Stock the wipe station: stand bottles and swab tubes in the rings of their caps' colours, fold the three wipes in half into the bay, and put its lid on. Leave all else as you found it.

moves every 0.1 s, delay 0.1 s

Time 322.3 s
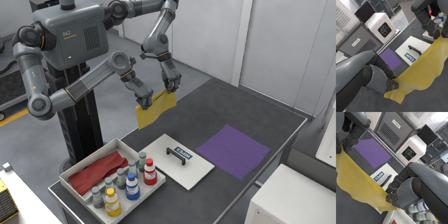C539 R469712508499600500585501448000t515535623i524549624m506550624r486543556e369695487 L498710538501600501439500579000t517464625i524450625m506451625r486457556e502651645

R474500476 L474500476
R474501476 L474500476
R474500476e469503500 L474499476
R474500476499500500500e469502501 L474500477
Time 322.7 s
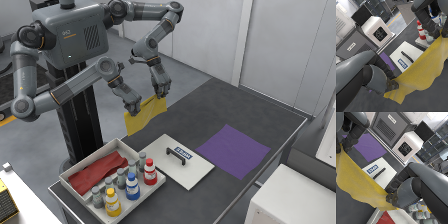C539 R459712499499600500585501448000t515535623i524549624m506550624r486543556e358695485 L488710528501600501439500579000t517464625i524450625m506451625r486457556e504659634

R473500476 L474500477
R474500476 L474500477
R474500476 L474500476
R474500476500500501500 L474500476
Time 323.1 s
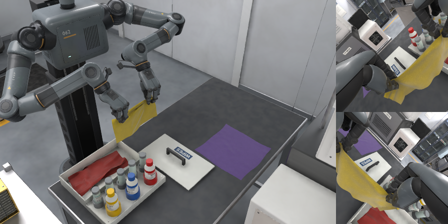C539 R448712488499600500586501448000t515535623i524549624m506550624r486543556e344695485 L477711518501600501439500579000t517464625i524450625m506451625r486457556e505667618

R474500476 L474499477e495507464
R474499476 L474500477
R473499476 L474500477
R473500476 L474500477
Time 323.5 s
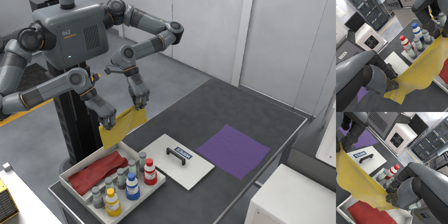C539 R437712478498600500586501448000t515535623i524549624m506550624r486543556e331691486 L466711508501600501439500579000t517464625i524450625m506451625r486457556e503671602

R474500476 L474500476
R474500476 L475500477
R474500476499500500500 L475499477e485500468
R474500476 L474499477e484498469
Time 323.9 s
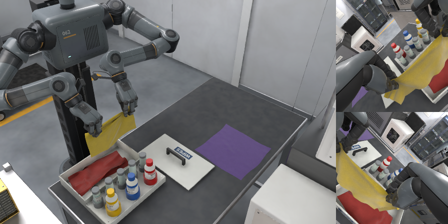C539 R426712467498600500586502448000t515535623i524549624m506550624r486543556e319687489 L455711497501600501439500579000t517464625i524450625m506451625r486457556e497674587

R474500477 L475500477e483499471
R476500479 L477500479e483499475
R480500481 L480500482
R485499486 L485500487
